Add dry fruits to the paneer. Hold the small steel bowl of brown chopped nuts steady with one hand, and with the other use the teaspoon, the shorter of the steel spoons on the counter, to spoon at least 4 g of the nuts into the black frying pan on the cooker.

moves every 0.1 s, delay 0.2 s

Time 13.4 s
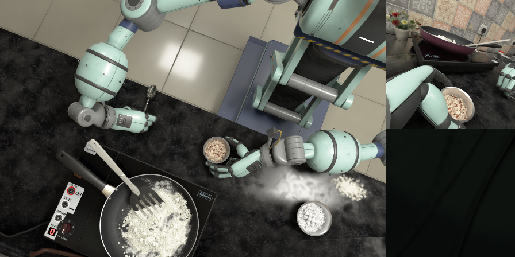C580 R468780309520594529594490466002t518534606i519558608m506544574r490541566e475722370 L525772279435562544557500582073t515497625i524407626m506410625r490460566e651764285

Rt499503501i500496500 Lt500498500i499508500m500500499r500500498
Rt499499501i500499500 Lr500500497
Rt500501499i501498498m500500499r500500499 Lm499501500r500500497
Rm500500497r500500497 Lt500497500i500501499m500503500r500500497
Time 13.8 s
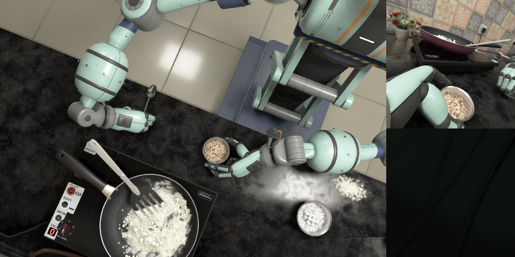C580 R468780309520594529594490466000t518535606i519554608m506543574r490541566e475722370 L525772279435562544557500582071t515494624i523404627m507412625r490460565e651764285

Ri501497499
Rm500500497r500500497 Lt500496500i500502500m500504500r500499498
Rm500500497r500500497
Ri500498499 Lt501496500
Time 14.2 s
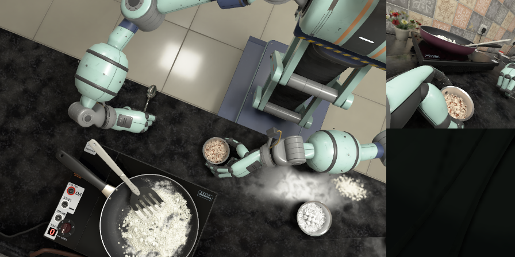C580 R468780309520593529594490466000t518535605i520553608m506544572r490541564e475722370 L525772279435562544557500582069t515493624i523406625m506412625r490460562e651764285

R501500502
R501499502
R501498502
R501498502
